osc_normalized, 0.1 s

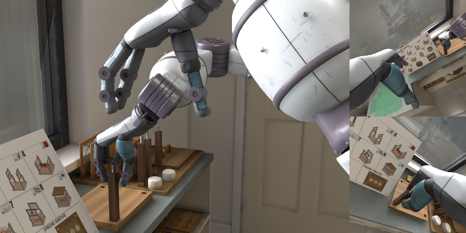R 697 227 143, 5 -3 -100, 99 -12 5, 19, tips 22 30 153, 23 86 155, 9 54 91. L 460 546 410, 0 1 -100, -100 2 0, 119, tips 21 14 152, 30 -130 154, 6 -130 154. Base. Camera 230 1171 543, 30 -93 -23, -95 -31 0

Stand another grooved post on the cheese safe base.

[0.000, -0.003, 0.075, 0.000, 0.000, -0.007, 0.68, 0.000, 0.000, 0.000, 0.000, 0.000, 0.000, 0.000, 0.000, 0.000, 0.000, 0.000, 0.000, 0.000, 0.000, 0.000, -1.00, 0.000, 0.000, 0.000, 0.000, 0.000, 0.000, 0.000, 0.000, 0.000, 0.000, 0.000, 0.000]
